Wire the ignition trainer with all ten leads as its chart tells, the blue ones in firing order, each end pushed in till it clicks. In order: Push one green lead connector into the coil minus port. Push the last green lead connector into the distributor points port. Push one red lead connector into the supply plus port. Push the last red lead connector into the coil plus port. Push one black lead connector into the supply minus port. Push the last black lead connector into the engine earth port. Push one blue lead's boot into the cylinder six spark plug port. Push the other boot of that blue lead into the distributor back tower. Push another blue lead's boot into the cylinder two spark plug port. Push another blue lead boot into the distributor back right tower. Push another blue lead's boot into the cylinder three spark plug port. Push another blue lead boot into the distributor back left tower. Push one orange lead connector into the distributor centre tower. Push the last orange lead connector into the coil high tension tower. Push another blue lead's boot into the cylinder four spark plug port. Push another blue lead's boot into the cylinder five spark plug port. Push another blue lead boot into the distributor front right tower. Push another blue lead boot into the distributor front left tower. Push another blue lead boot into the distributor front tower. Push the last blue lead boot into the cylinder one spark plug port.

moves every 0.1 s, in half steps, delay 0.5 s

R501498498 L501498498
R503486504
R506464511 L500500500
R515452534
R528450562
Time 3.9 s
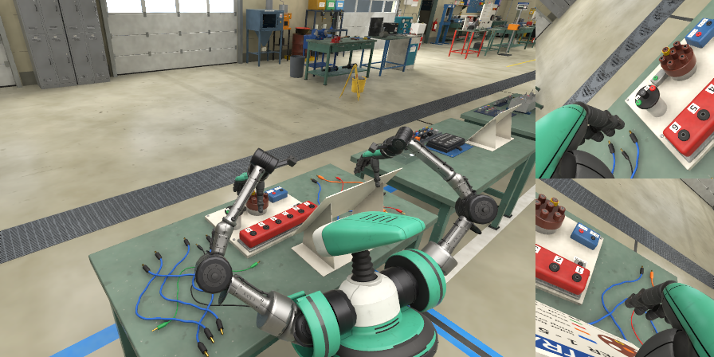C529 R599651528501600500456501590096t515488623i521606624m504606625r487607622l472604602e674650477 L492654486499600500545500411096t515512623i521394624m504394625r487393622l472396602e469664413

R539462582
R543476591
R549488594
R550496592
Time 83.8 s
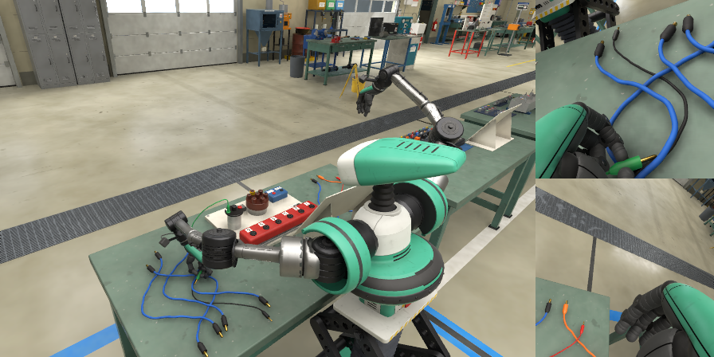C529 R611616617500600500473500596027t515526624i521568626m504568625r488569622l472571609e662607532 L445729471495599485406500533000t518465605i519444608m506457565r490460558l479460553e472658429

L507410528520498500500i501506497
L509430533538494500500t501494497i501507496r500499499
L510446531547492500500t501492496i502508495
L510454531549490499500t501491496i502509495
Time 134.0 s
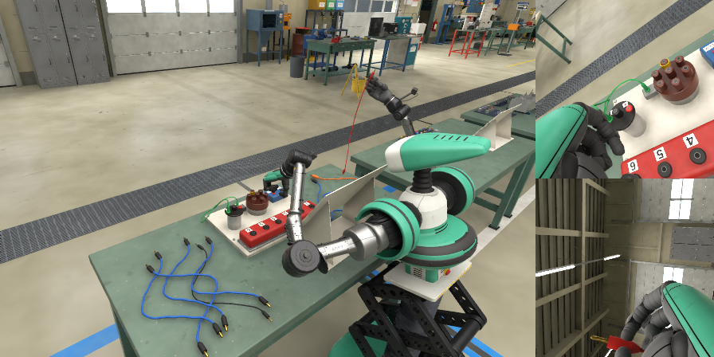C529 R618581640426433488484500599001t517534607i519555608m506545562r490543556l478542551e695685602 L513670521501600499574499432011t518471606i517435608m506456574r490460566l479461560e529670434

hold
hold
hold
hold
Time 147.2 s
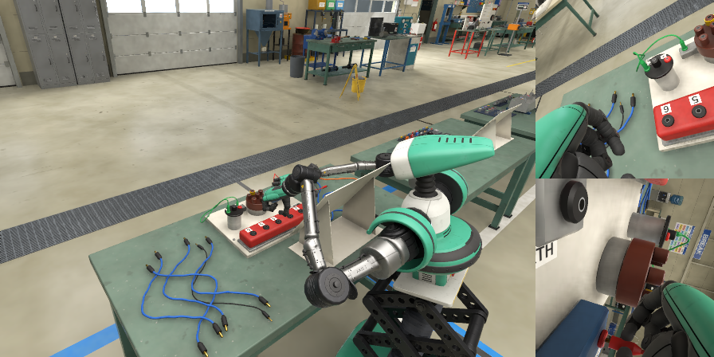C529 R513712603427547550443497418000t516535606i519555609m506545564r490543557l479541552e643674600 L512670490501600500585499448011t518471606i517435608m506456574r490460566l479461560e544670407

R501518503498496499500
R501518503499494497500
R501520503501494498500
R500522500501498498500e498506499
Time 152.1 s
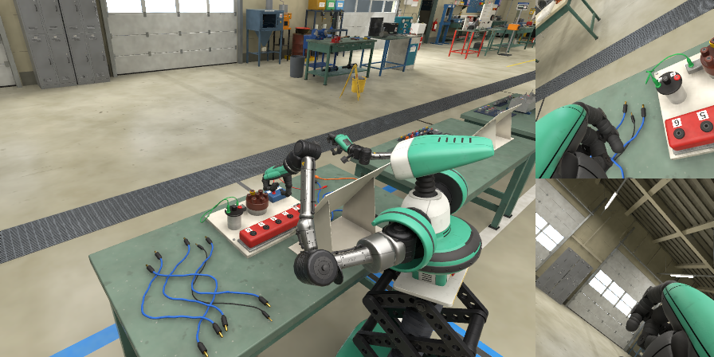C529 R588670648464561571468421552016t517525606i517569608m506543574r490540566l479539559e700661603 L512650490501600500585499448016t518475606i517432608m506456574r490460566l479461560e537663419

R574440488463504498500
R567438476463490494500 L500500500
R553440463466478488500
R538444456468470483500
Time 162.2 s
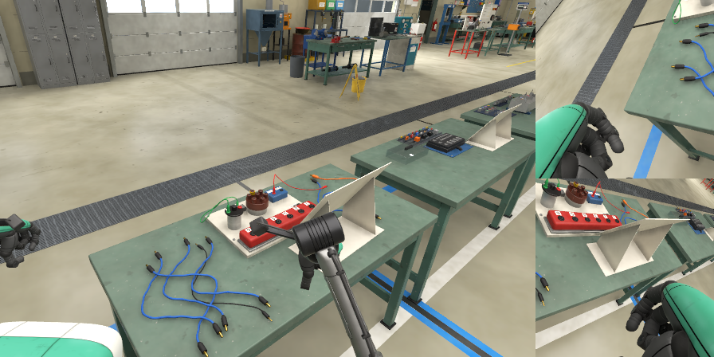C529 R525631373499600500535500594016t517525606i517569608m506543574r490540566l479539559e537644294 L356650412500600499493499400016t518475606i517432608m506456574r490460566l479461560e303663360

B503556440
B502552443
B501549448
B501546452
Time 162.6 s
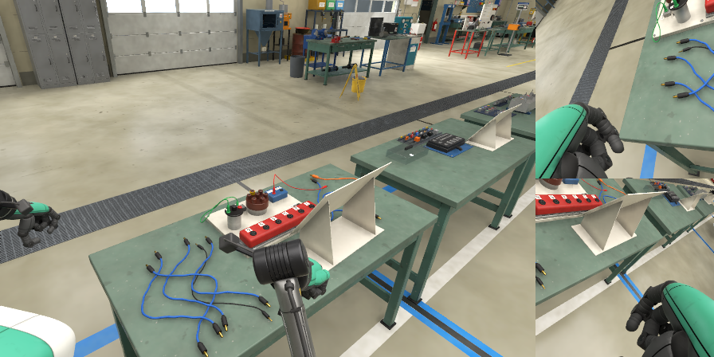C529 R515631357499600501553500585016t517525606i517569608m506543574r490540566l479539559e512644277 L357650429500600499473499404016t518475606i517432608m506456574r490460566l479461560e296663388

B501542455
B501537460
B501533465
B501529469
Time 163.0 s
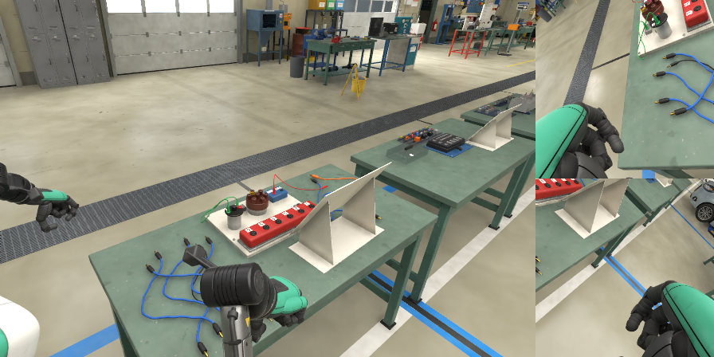C529 R504631345500600501567500574016t517525606i517569608m506543574r490540566l479539559e488644266 L361651443500600499457499410016t518475606i517432608m506456574r490460566l479461560e294663413

B501524474
B500519480
B500514485
B500509490
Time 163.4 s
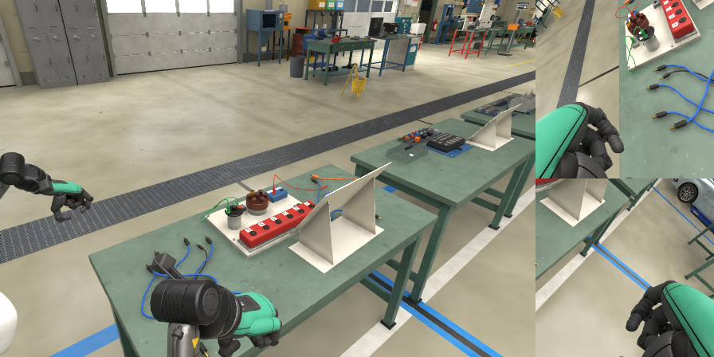C529 R494631337500600501576500565016t517525606i517569608m506543574r490540566l479539559e469644261 L366650453500600499445499416016t518475606i517432608m506456574r490460566l479461560e295663430

B500504495
B500504499
B500509500
B500517500
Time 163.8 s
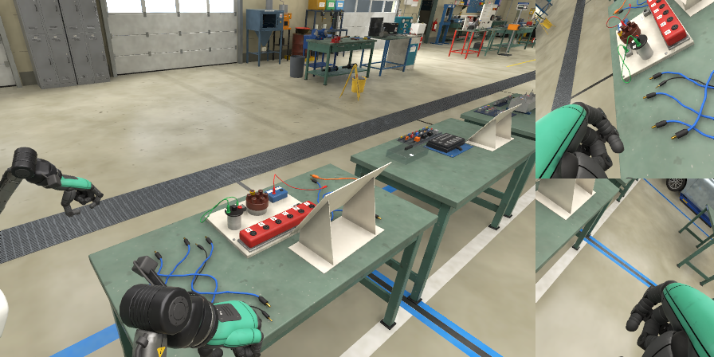C529 R489631333500600501581500559016t517525606i517569608m506543574r490540566l479539559e460644260 L369651458500600499439499420016t518475606i517432608m506456574r490460566l479461560e296663440

B500525500
B500533501
B500539500
B500545500
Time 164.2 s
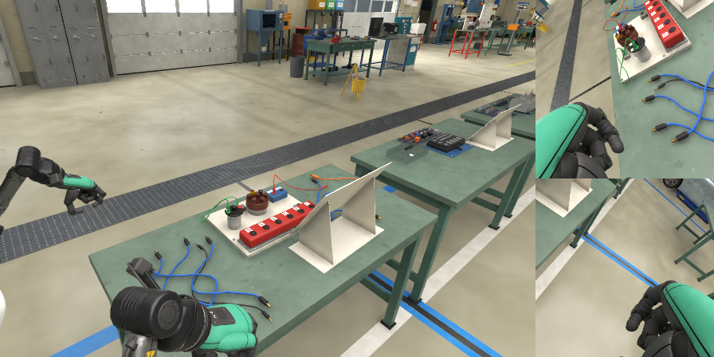C529 R488631332499600501582500558016t517525606i517569608m506543574r490540566l479539559e457644261 L370650459499600499438499421016t518475606i517432608m506456574r490460566l479461560e296663442

B500551500
B500556500
B500560500
B500562500
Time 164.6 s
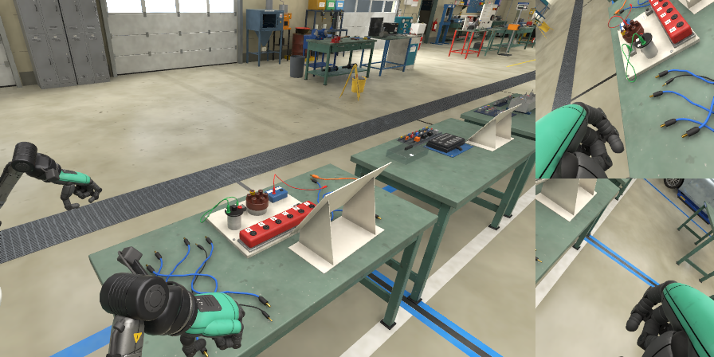C529 R480631341499600501581500558016t517525606i517569608m506543574r490540566l479539559e448644271 L361650468499600499438499421016t518475606i517432608m506456574r490460566l479461560e286663452

B500564500
B500565500
B500565500
B500564500
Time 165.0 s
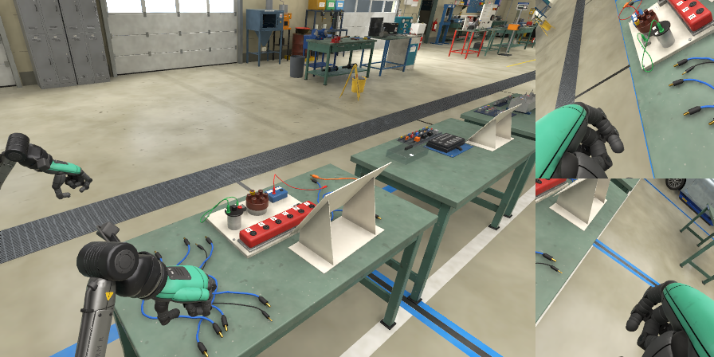C529 R464631357499600501582500558016t517525606i517569608m506543574r490540566l479539559e432644287 L346650484499600499438499421016t518475606i517432608m506456574r490460566l479461560e270663469

B500562500
B500559500
B500554500
B500549500
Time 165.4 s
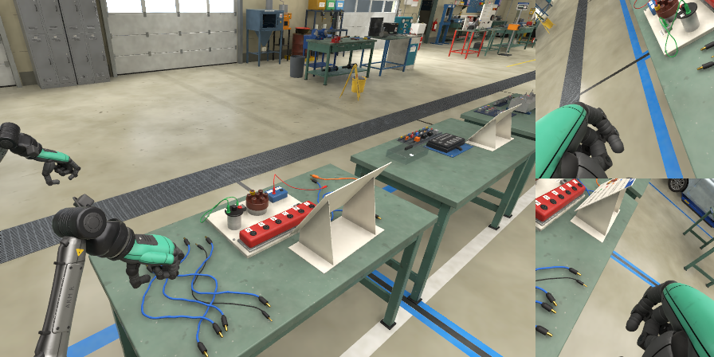C529 R445631377500600501582500558016t517525606i517569608m506543574r490540566l479539559e413644307 L327650504499600499438499421016t518475606i517432608m506456574r490460566l479461560e251663489

B500544500
B500538500
B500530500
B500523500
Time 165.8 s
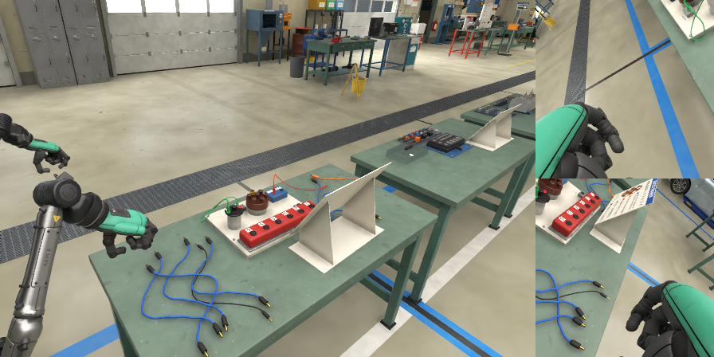C529 R426631396500600501582500558016t517525606i517569608m506543574r490540566l479539559e395644326 L308650523500600499438499421016t518475606i517432608m506456574r490460566l479461560e233663507

B500515500
B500507500
B500503498
B500506494
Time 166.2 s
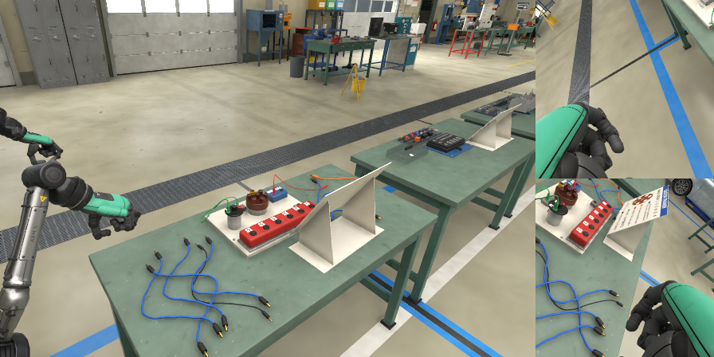C529 R414631409500600500582500558016t517525606i517569608m506543574r490540566l479539559e384644338 L296651536500600499438499421016t518475606i517432608m506456574r490460566l479461560e222663519

B500511488
B500515483
B500520477
B500525472
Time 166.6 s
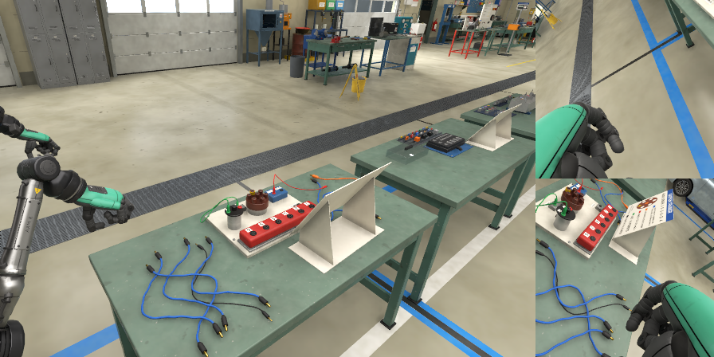C529 R410631413500600500582500558016t517525606i517569608m506543574r490540566l479539559e380644340 L292651540500600499438499421016t518475606i517432608m506456574r490460566l479461560e219663522

B501530466
B502534462
B502539457
B502543452
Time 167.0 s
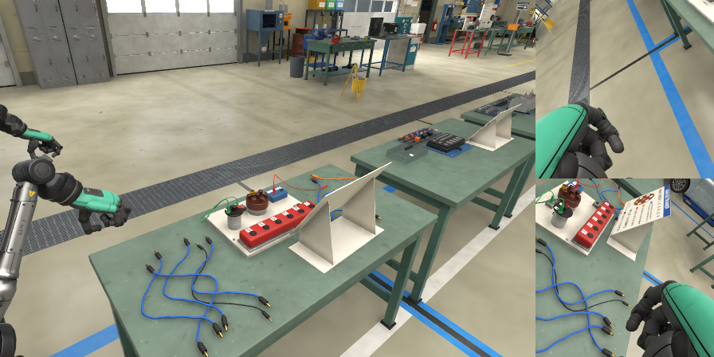C529 R407631411500600501584500555016t517525606i517569608m506543574r490540566l479539559e373644339 L294650542499600499435499424016t518475606i517432608m506456574r490460566l479461560e221663529

B502547448
B502550444
B503553440
B503556437
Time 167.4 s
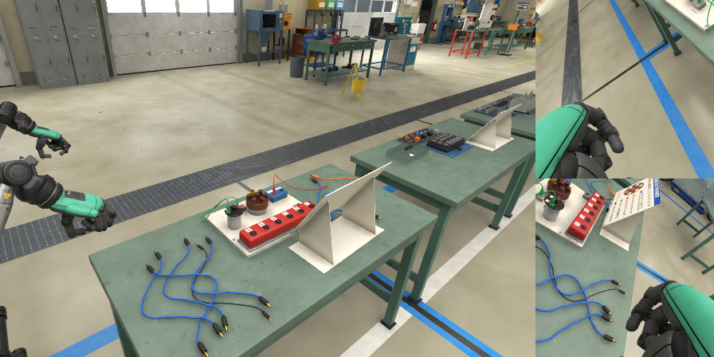C529 R399631406500600501589500545016t517525606i517569608m506543574r490540566l479539559e356644339 L301650548499600499428499431016t518475606i517432608m506456574r490460566l479461560e226663544

B503559435
B504562432
B504564429
B504565427
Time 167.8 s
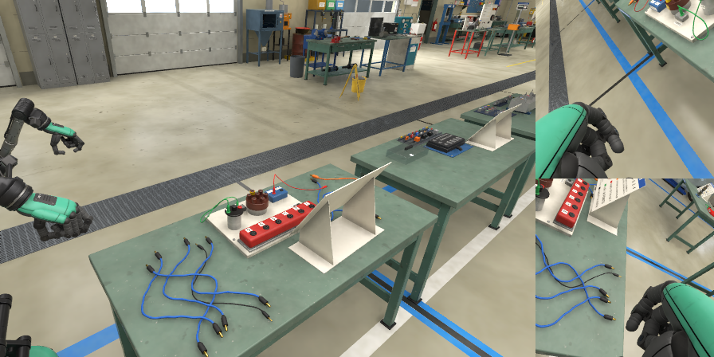C529 R385631400500600501595500531016t517525606i517569608m506543574r490540566l479539559e332644341 L311650556499600500417499444016t518475606i517432608m506456574r490460566l479461560e238663565

B505566426
B505567425
B505568424
B505568424
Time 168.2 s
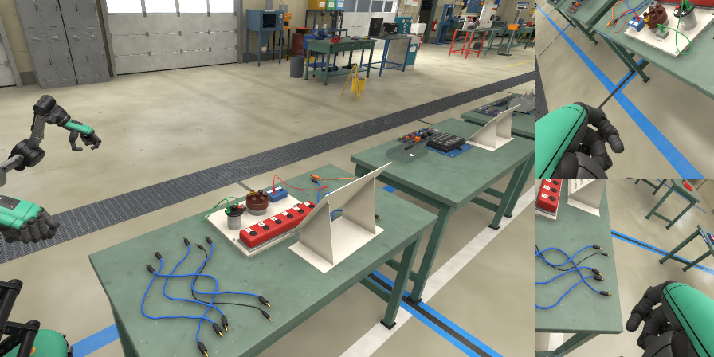C529 R367631397500600501599500511016t517525606i517569608m506543574r490540566l479539559e303644350 L325650565499600500408499461016t518475606i517432608m506456574r490460566l479461560e255663588

B505568424
B504567425
B504567425
B504565427
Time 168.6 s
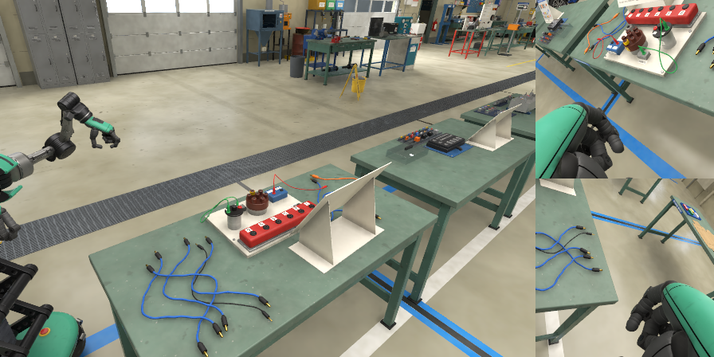C529 R347631397500600501599500489016t517525606i517569608m506543574r490540566l479539559e273644365 L343650570499600500402499482016t518475606i517432608m506456574r490460566l479461560e280663608

B504564429
B504562431
B504560433
B504556437
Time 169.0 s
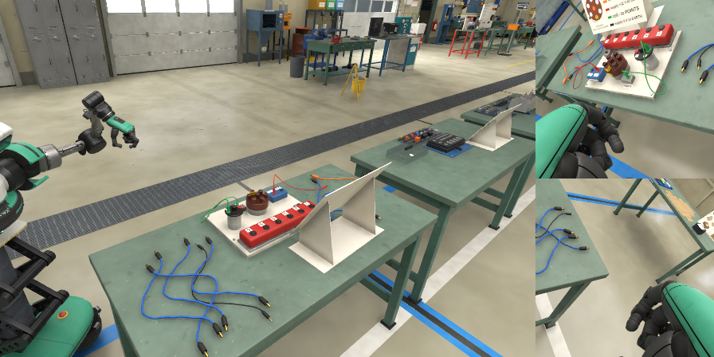C529 R327631402500600501594500467016t517525606i517569608m506543574r490540566l479539559e248644388 L362650571499600500400499505016t518475606i517432608m506456574r490460566l479461560e309663623

B503554440
B502551443
B502547447
B502543452
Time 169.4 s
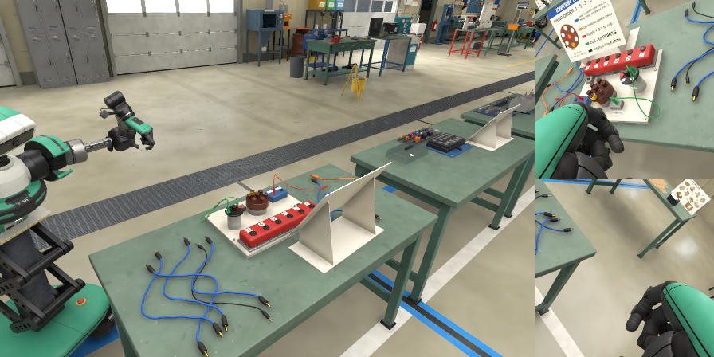C529 R310631411501600501585500448016t517525606i517569608m506543574r490540566l479539559e230644413 L380650569499600500403499526016t518475606i517432608m506456574r490460566l479461560e339663630

B502539456
B501535461
B501531466
B501527471
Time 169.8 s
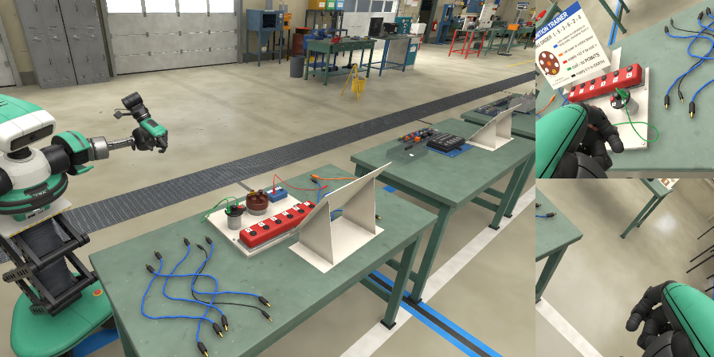C529 R297631420501600500575500433016t517525606i517569608m506543574r490540566l479539559e219644436 L394650564499600500410499543016t518475606i517432608m506456574r490460566l479461560e363663631

B501522476
B500516481
B500511487
B500507493
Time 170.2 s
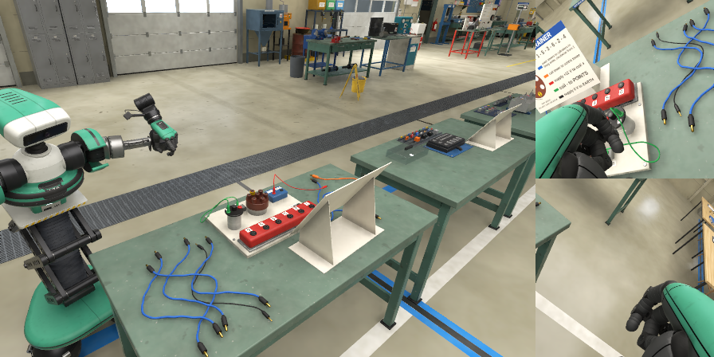C529 R289631428501600500566500424016t517525606i517569608m506543574r490540566l479539559e213644453 L403651558499600500416499554016t518475606i517432608m506456574r490460566l479461560e380663629

hold
B501505500
B502512500
B503520500
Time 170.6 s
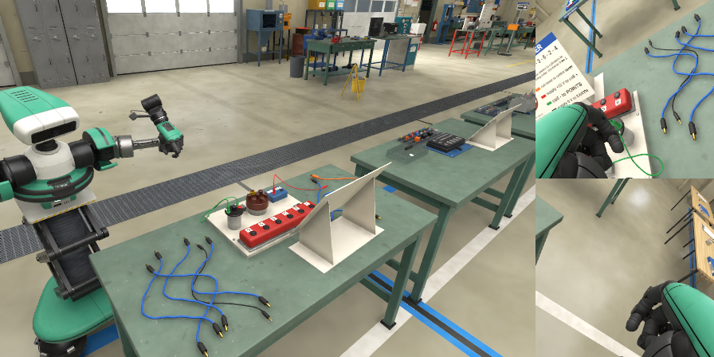C529 R285631433501600500560500420016t517525606i517569608m506543574r490540566l479539559e212644461 L408651555499600500419499559016t518475606i517432608m506456574r490460566l479461560e389663628

B503526500
B505533500
B506539500
B507545500
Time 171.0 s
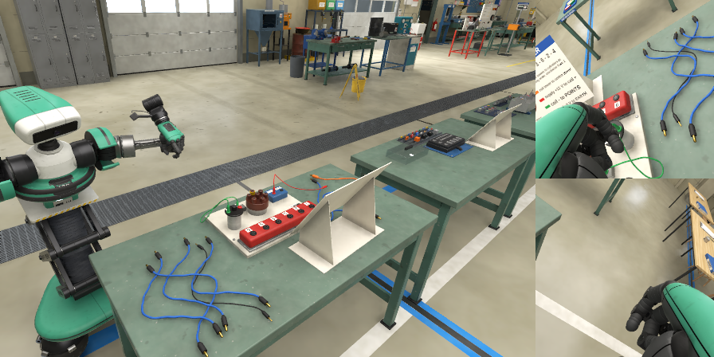C529 R285631434501600501560500420016t517525606i517569608m506543574r490540566l479539559e214644464 L409650555500600501420499560016t518475606i517432608m506456574r490460566l479461560e391663629

B507550500
B508556500
B509560500
B509564500
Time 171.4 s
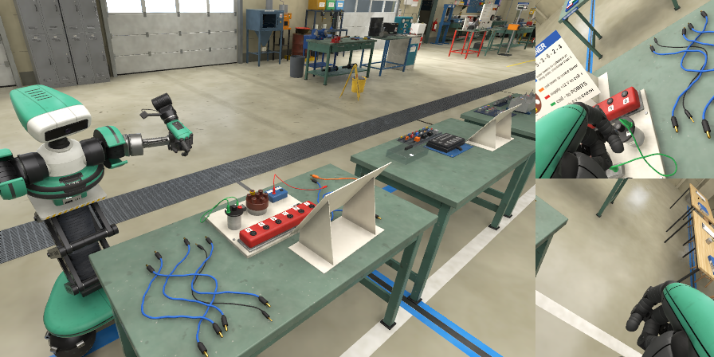C529 R295631442501600500560500420016t517525606i517569608m506543574r490540566l479539559e225644472 L419650563499600500420499560016t518475606i517432608m506456574r490460566l479461560e402663637

B510567500
B510570499
B511571499
B511572500
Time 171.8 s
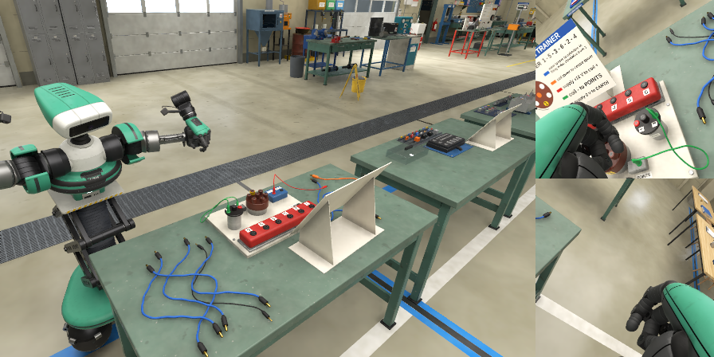C529 R313631455501600501560500420016t517525606i517569608m506543574r490540566l479539559e244644486 L437650576499600501420499560016t518475606i517432608m506456574r490460566l479461560e421663652

B511573500
B510572500
B510571500
B510569500
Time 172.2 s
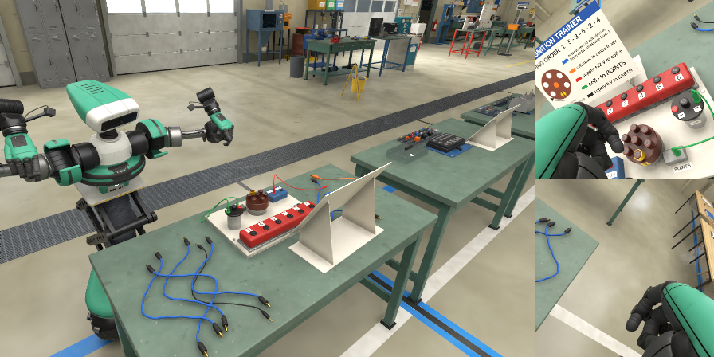C529 R337631473501600501560500420016t517525606i517569608m506543574r490540566l479539559e267644504 L461650594499600501420499560016t518475606i517432608m506456574r490460566l479461560e445663669

B510566500
B509562500
B508558500
B508554500
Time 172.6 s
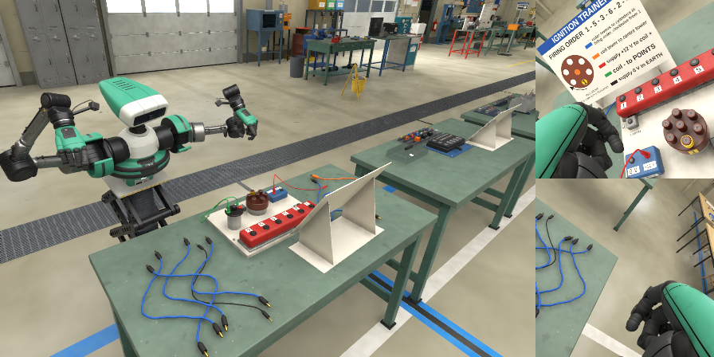C529 R363631492501600500560500420016t517525606i517569608m506543574r490540566l479539559e292644523 L487651613499600500420499560016t518475606i517432608m506456574r490460566l479461560e470663688

B507549500
B506543499
B506537500
B505530500
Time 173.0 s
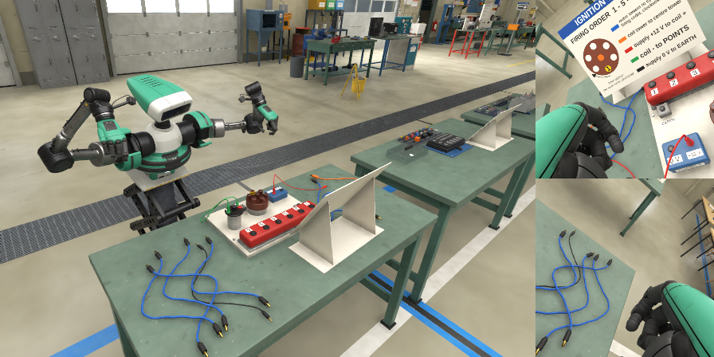C529 R385631509500600500559500420016t517525606i517569608m506543574r490540566l479539559e314644539 L509651630499600500420499560016t518475606i517432608m506456574r490460566l479461560e492663704

B503523500
B502516500
B502509500
hold
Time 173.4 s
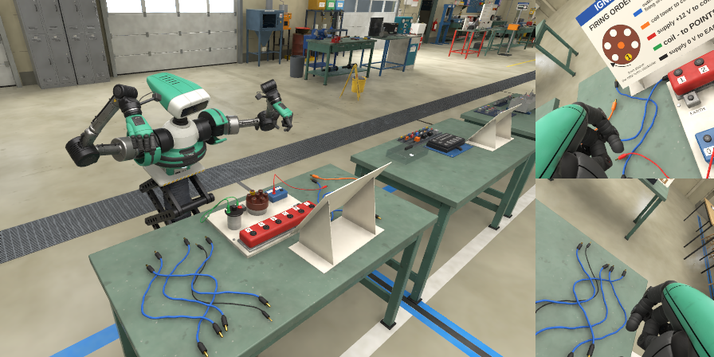C529 R401631521500600500559500420016t517525606i517569608m506543574r490540566l479539559e330644551 L526651642499600500420499560016t518475606i517432608m506456574r490460566l479461560e508663716

hold
hold
hold
hold
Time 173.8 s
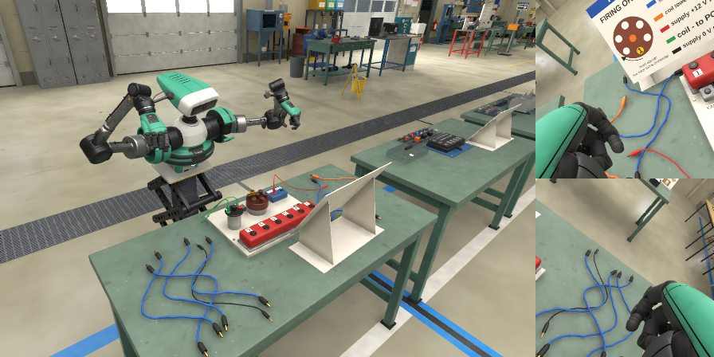C529 R409631527500600500559500420016t517525606i517569608m506543574r490540566l479539559e336644555 L533651647499600500420499560016t518475606i517432608m506456574r490460566l479461560e514663720

hold
hold
hold
B501502500
